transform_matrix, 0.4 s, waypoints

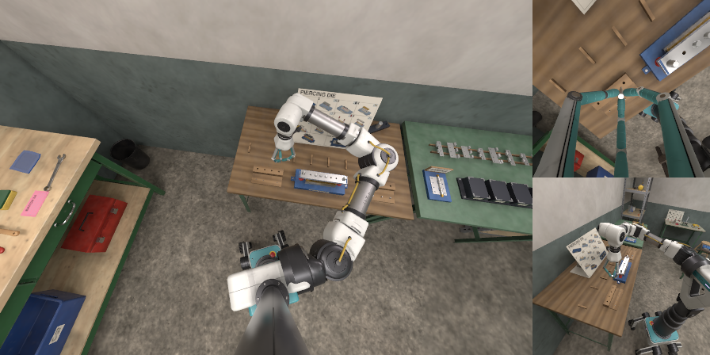R 518 -197 158, 1 0 -100, -100 7 -1, 9, tips 0 -11 199, 9 5 200, -9 6 200. Base. Camera 138 -22 938, 36 -9 -93, -26 -97 0
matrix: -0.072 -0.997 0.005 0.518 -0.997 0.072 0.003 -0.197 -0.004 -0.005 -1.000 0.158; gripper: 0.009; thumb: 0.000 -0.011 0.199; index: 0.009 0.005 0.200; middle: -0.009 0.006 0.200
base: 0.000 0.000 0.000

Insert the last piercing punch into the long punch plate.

matrix: -0.072 -0.997 0.000 0.458 -0.997 0.072 0.000 -0.349 0.000 0.000 -1.000 0.167; gripper: 0.000; thumb: 0.000 -0.006 0.198; index: 0.002 0.001 0.197; middle: -0.002 0.001 0.197
